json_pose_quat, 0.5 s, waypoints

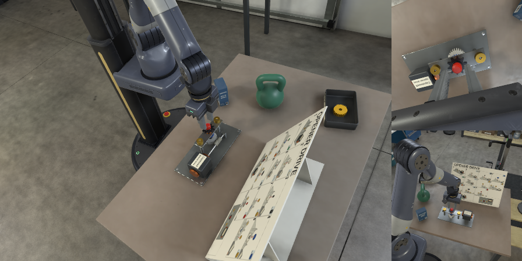R 400 -206 855, 0 0 -100, 10 99 0, 32. Base. Camera 754 -677 1541, -42 48 -77, 86 48 -17
{"arm": {"position": [0.400, -0.206, 0.855], "rotation": [0.000, -0.051, -0.999, 0.002], "gripper": 0.032}, "base": [0.000, 0.000, 0.000]}

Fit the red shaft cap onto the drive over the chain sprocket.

{"arm": {"position": [0.368, -0.186, 0.952], "gripper": 0.070}}
